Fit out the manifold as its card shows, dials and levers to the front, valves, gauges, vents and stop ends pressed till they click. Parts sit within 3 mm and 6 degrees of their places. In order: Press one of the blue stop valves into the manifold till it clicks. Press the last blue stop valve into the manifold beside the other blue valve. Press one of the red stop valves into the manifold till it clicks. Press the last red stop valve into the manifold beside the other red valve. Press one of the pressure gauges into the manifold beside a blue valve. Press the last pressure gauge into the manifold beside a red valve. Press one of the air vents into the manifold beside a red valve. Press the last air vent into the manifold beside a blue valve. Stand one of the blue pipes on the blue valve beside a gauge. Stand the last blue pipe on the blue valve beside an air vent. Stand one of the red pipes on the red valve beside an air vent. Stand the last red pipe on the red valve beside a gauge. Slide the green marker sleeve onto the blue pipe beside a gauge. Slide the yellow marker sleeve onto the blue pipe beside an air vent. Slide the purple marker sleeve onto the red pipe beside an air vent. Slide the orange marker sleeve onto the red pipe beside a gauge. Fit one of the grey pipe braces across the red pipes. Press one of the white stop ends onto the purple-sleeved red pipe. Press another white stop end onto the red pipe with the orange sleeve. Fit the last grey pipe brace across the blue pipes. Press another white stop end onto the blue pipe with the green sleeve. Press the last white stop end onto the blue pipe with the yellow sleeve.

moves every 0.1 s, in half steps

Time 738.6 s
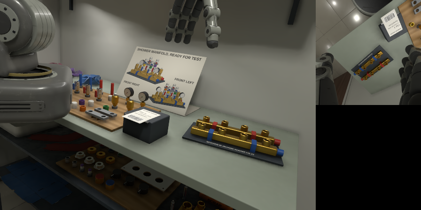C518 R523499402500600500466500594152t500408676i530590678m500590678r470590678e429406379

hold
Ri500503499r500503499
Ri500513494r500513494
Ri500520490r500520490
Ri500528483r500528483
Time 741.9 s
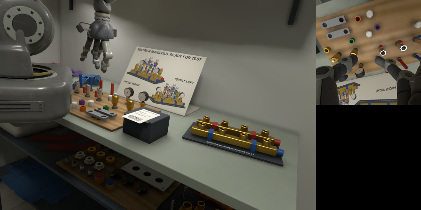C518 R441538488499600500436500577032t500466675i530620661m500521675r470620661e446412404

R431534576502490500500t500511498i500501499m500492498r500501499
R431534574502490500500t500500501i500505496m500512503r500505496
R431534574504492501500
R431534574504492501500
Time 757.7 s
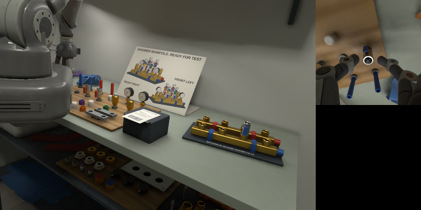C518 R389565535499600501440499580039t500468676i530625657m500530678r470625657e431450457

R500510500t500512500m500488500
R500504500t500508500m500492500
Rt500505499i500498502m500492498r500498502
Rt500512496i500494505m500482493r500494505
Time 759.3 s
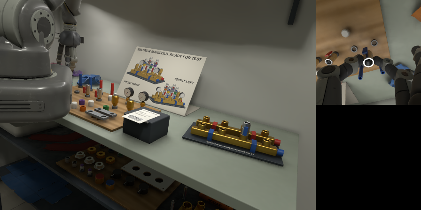C518 R396548530499600502440498580018t500478675i530600674m500519677r470600674e436438448

R586466447
R591478442498498502500i500496502r500496502
R591488442
R593496442498498500500
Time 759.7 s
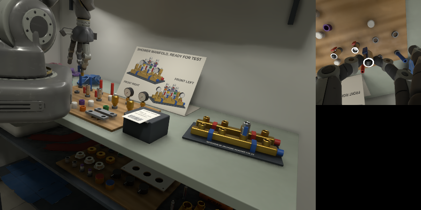C518 R416543518498600502439497579018t500478675i530595676m500519677r470595676e445427434

R593500442498496500500
R592500444
R592500444498498500500
R591502442498498500500
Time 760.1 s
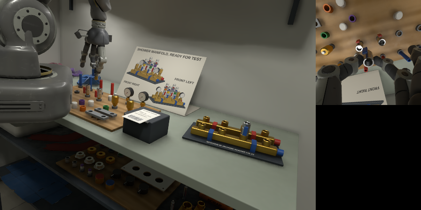C518 R436543505498600502437497577018t500478675i530595676m500519677r470595676e452421421

R591502442498496500500
R593500442
R592500444498498500500
R590502444498498500500
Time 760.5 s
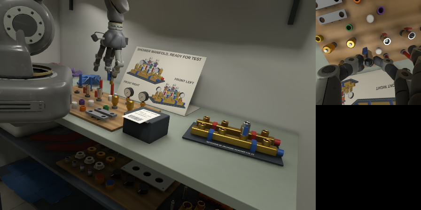C518 R457544492498600502435497576018t500478675i530595676m500519677r470595676e456417411

R590502444498498500500
R593502442500496500500
R591500442
R591500442498498498500
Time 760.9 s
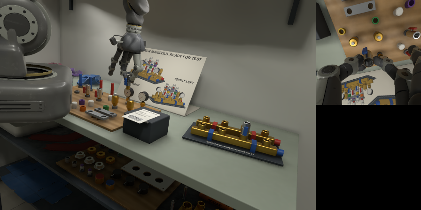C518 R477544480497600502433497574018t500478675i530595676m500519677r470595676e459416402

R590502444498496498500
R590502444498496500500
R592500444
R593500442500498500500e531508471
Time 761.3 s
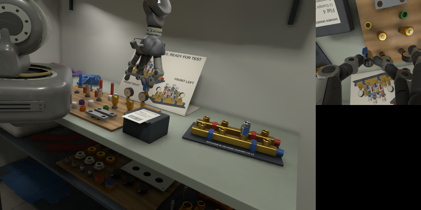C518 R497544467497600501431497573018t500478675i530595676m500519677r470595676e463416396

R591502442500496500500
R593502442
R590502444498498500500
R590502444
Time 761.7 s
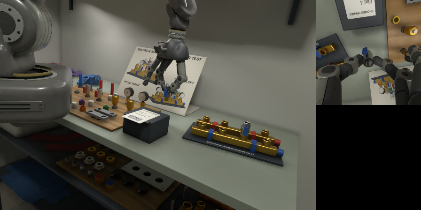C518 R517545454497600501430497571018t500478675i530595676m500519677r470595676e471418390

R592502444500498498500
R591502442500496498500
R590502444
R590504444498498500500
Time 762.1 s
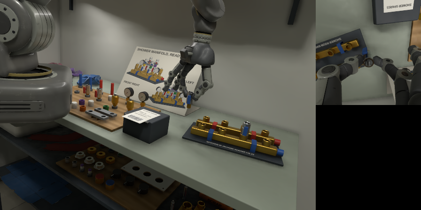C518 R535545443497600501428497569018t500478675i530595676m500519677r470595676e479423385

R590508444
R588512444500498500500
R586516447
R570522457
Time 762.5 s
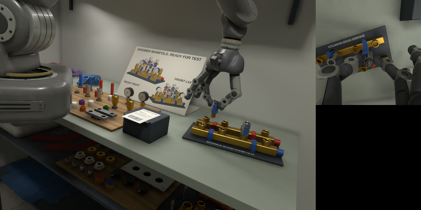C518 R557548429496600501427496568018t500478675i530595676m500519677r470595676e489430381

R543530473
R520526487
R507512497
hold
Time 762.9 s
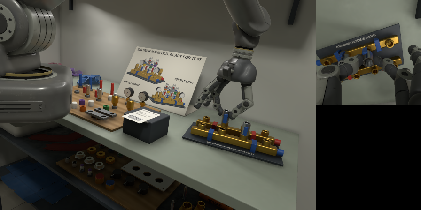C518 R564553425496600501427497568018t500478675i530595676m500519677r470595676e494434380

hold
hold
R498502500500504498500
R498506500500510498500
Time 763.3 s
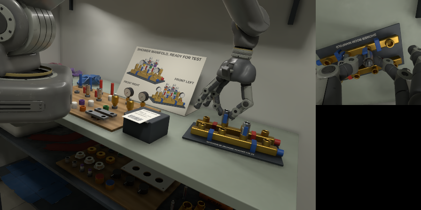C518 R564553425497600501428497569018t500478675i530595676m500519677r470595676e494434380

R498508500500512500500
R500510500
R502510500
R500510500
